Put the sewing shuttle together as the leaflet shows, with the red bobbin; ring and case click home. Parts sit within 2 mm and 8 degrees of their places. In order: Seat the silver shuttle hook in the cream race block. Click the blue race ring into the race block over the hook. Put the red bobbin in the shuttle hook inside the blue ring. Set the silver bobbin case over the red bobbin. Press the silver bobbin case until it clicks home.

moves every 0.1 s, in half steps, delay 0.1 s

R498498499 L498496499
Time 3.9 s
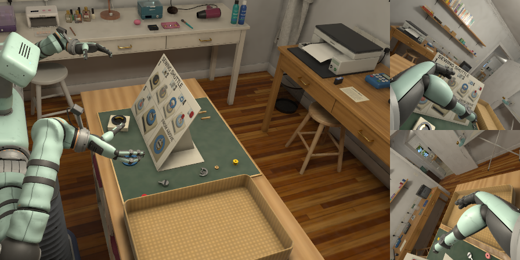C538 R471659435571513569560538430080t513490603i518589604m503590605e418684361 L420667567555506417417497444081t513510603i518411604m503411605e319707611

R497492498 L497492498
R495482497e498486499 L495482497e489474498
R493470496501500498500e495472497 L494470499501500498500e481452496
R492458498e489456496 L492460498e479440492
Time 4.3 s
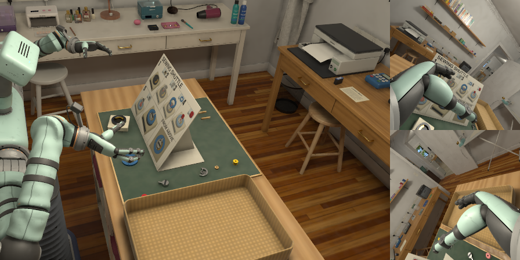C538 R471657435571513569560538430080t513490603i518589604m503590605e418683361 L420665567555506417417497444081t513510603i518411604m503411605e319705611

R492452498e489448496 L493452496e482432494
R497444498e489442498 L497444498e486424496
R498454499500500500500e490450497 L499454502500500500500e489438496
R500460500e489452496 L500458500e489442496
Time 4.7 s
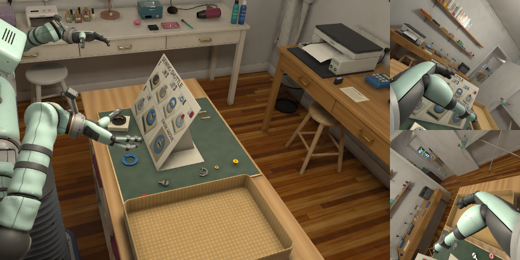C538 R470646435571512569561538430080t513490603i518589604m503590605e415672360 L419654566555506417417498445081t513510603i518411604m503411605e315690610

R500460500e487452495 L498460499e489444496
R497468498e489460496 L497468498e491454495
R497468498e490460497 L498468499e493456496
R498462499e490454497 L500462500e493448496
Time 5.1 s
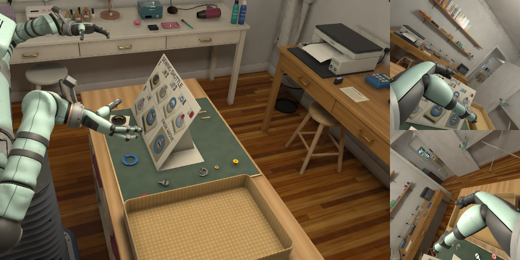C538 R470638435571512569561538430080t513490603i518589604m503590605e413662360 L419646566555505417417498445081t513510603i518411604m503411605e312678609

R498458499e490450497 L497458501e491444495
R498458499e489448496 L497458501e491444495
R498456499e488444497 L498456499e493442496
R500456500e488446497 L500458500e495444497
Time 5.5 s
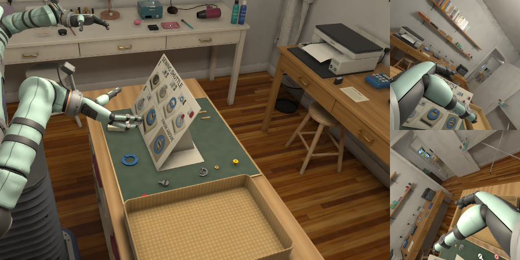C538 R470629435571512569561538430080t513490603i518589604m503590605e411651359 L419637566555505417417498445081t513510603i518411604m503411605e311666608

R500462500e491452499 L500462500e495450497
R500466500e492456498 L500464500e497456498
R500460500e492452498 L500460500e497452498
R498458499e492450498 L500460500e497450498
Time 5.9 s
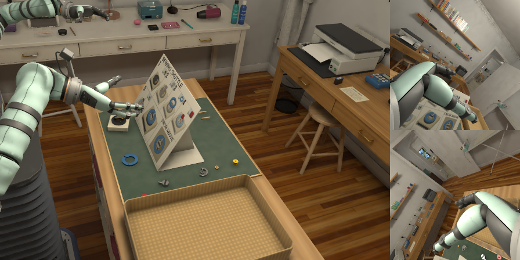C538 R470621435571512569561538430080t513490603i518589604m503590605e408640358 L420629567555505417417498445081t513510603i518411604m503411605e310655607

R498462499499500502500e492452498 L498464499499500502500e495452497
R498472499e494460499 L497472501e495460497
R500484500e497476498 L499482502e497472498
L500492500
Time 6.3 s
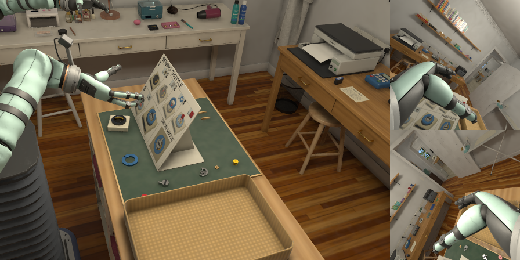C538 R471614435571513569560538430080t513490603i518589604m503590605e407630358 L420622567555505417417497445081t513510603i518411604m503411605e309645606

hold
hold
L498494499
R497494498
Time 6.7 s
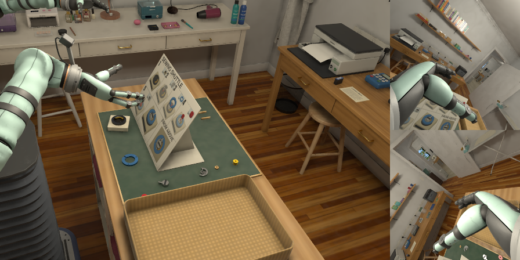C538 R471614435571513569560538430080t513490603i518589604m503590605e407629358 L420622567555506417417497445081t513510603i518411604m503411605e309644606

B500499500
B501494500
B504485499
B506475498
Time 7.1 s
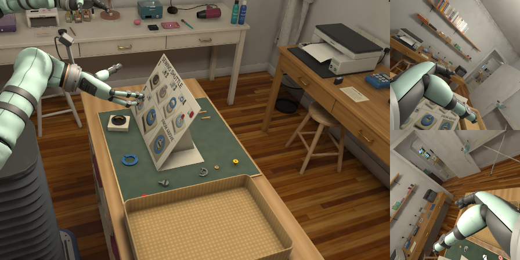C538 R471614435571513569561538430080t513490603i518589604m503590605e407629357 L420622567555505417417497445081t513510603i518411604m503411605e309644606

B508465497
B509457497
B511451497
B512445496
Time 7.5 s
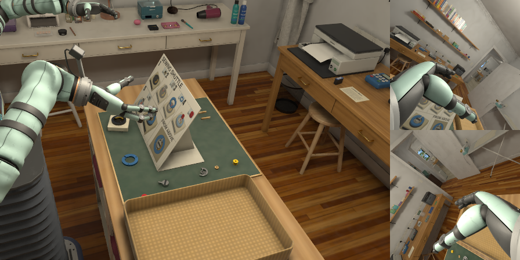C538 R482614419572513568560538430080t513490603i518589604m503590605e415630344 L432622551554506416416497446081t513510603i518411604m503411605e319643594

B514440496
B514437496
B514435496
B515434495
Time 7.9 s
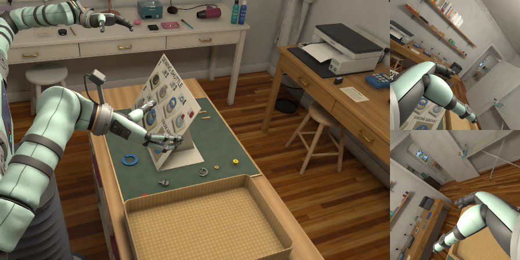C538 R497614395573513567559538429080t513490603i518589604m503590605e429628322 L449622528553505416416497447081t513510603i518411604m503411605e336644573

B515436495
B514439496
B512442496
B511447497
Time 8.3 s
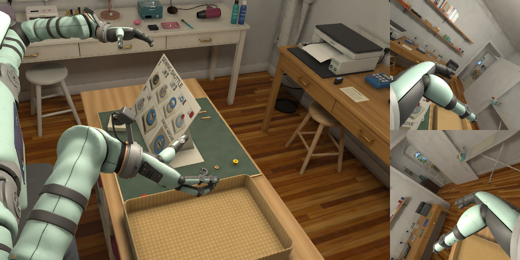C538 R514614369574513566558539428080t513490603i518589604m503590605e445628297 L468622502552506415415497448081t513510603i518411604m503411605e355644549

B510455497
B509463497
B507470498
B505479499
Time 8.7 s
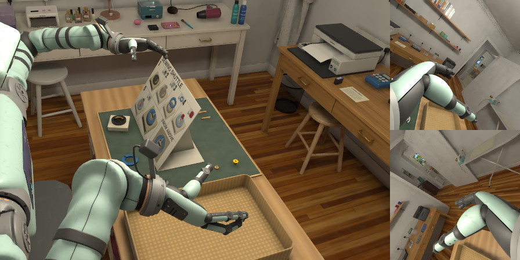C538 R524614351574513566557539428080t513490603i518589604m503590605e455628279 L479622485551506414414497448081t513510603i518411604m503411605e368644532

B502490499
hold
hold
hold
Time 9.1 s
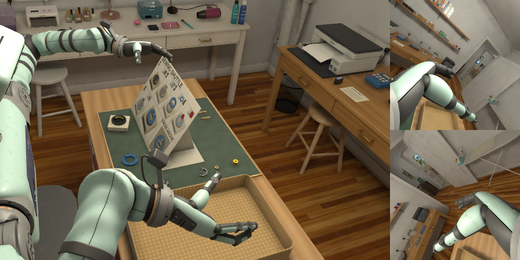C538 R526614348574513566557538427080t513490603i518589604m503590605e458628274 L482622482551506414414497449081t513510603i518411604m503411605e372644527

hold
hold
hold
hold
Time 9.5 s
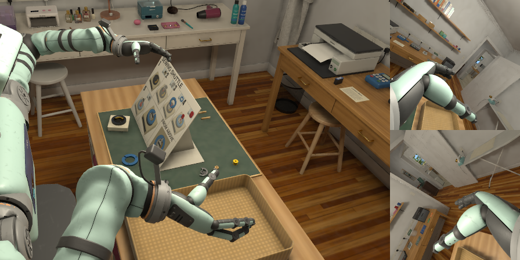C538 R526614349574513565557538427080t513490603i518589604m503590605e458629274 L481622483551505414414497449081t513510603i518411604m503411605e372644527

hold
hold
L499506497506498506500t500498501i500502501m500503500
L508518491514498512500t500492501i500508501m500508500
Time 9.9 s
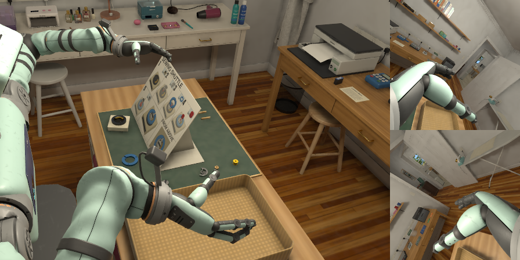C538 R526614349574513566557538427080t513490603i518589604m503590605e458629274 L481623482551506414414497448081t513510603i518411604m503411605e372644527

L514532483522496517500t500489501i500511501m500512500
L522544478530494524500t500488500i500512500m500512500
L527556474538490531500t500495501i500501500m500501500
L532566472543486537500t500480500i500512501m500506500
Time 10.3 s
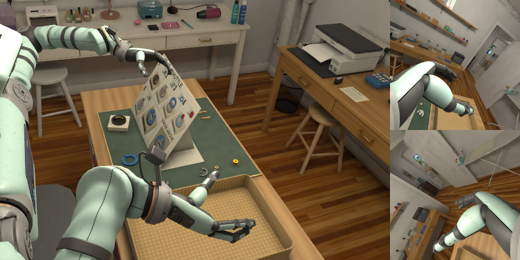C538 R526614348574513565557538427080t513490603i518589604m503590605e458628274 L486632479551530420417494445063t513498604i518424605m503423605e375637527

L537574473543484537500t500496500i500504500
L542578471540482535500t500488499i500508500
L544582472536482530500t502474493i499518497m500512498
L547584474531484527500t500505500i500498500m500501500
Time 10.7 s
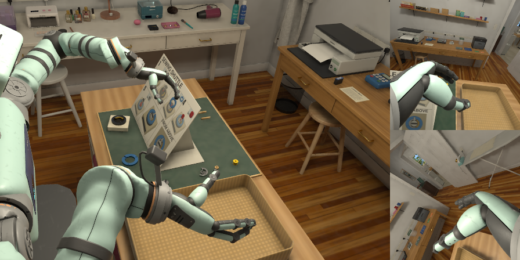C538 R526614349574513565557538427080t513490603i518589604m503590605e458628274 L495651473547565441427492433046t513488605i518430606m503427605e396639528

L548588477524484526500
L550592481521484524500m500495501
L550594490519486523500
L549594499519486523500
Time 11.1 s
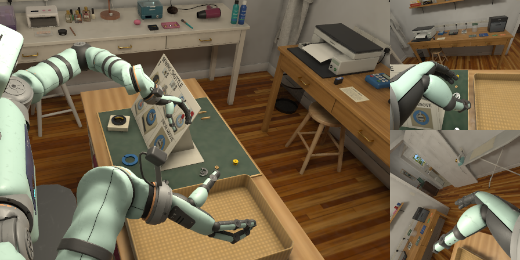C538 R526614348574513565557538427080t513490603i518589604m503590605e458628274 L506672469539583460436493423052t513492605i518428606m503428605e419645521

L547596511518484524500
L543594522518484524500
L540594535518484524500
L537592544517484526500
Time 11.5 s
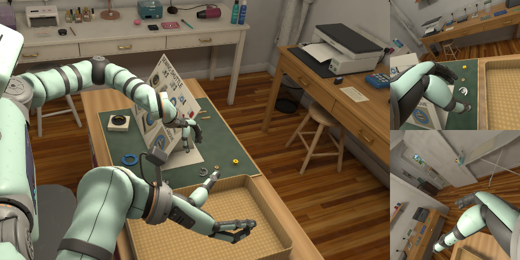C538 R526614348574513565557538427080t513490603i518589604m503590605e458629274 L517693472526594477447494416054t513494605i518428606m503428605e433652512

L532590553517484526500
L530586556516486523500
L525582553516488521500
L520576546513488517500
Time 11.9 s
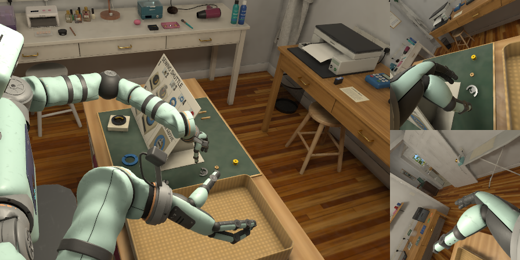C538 R526614348574513565557538427080t513490603i518589604m503590605e458629274 L524713484509599492457497410054t513494605i518427606m503428605e443659502

L514564536509490512500
L507554525507494508500
L501540514504496505500
L498526508
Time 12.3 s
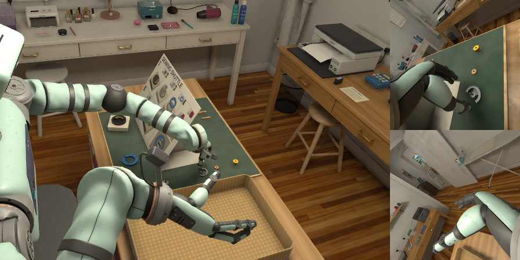C538 R526614348574513565557538427080t513490603i518589604m503590605e458629274 L528726490501600500463500407054t513494605i518427606m503428605e448665492

L497512505
L496504502
hold
hold
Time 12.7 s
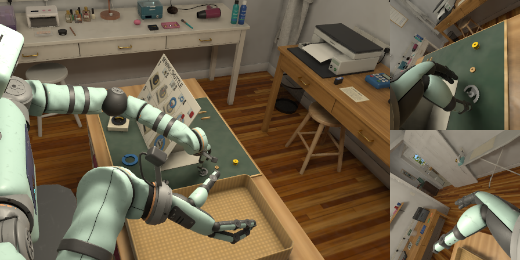C538 R526614348574513566557538427080t513490603i518589604m503590605e458629274 L528729491500600500463500407054t513494605i518427606m503428605e449667490

hold
hold
L496494500
L495494501
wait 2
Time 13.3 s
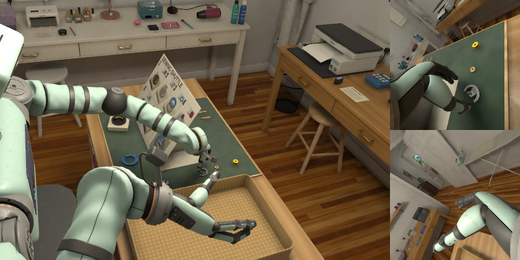C538 R526614348574513566557538427080t513490603i518589604m503590605e458629274 L527729491500600500463500407054t513494605i518427606m503428605e448667490

hold
L499506502
L500514500
L500522500
L500528500
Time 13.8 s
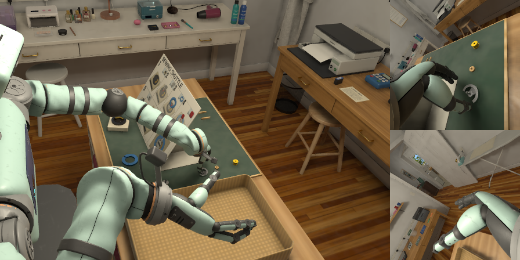C538 R526614348574513566557538427080t513490603i518589604m503590605e458629274 L528731491500600500463500407054t513494605i518427606m503428605e449668489

L500526500500500500500
L497520501
L497514501
L497510501
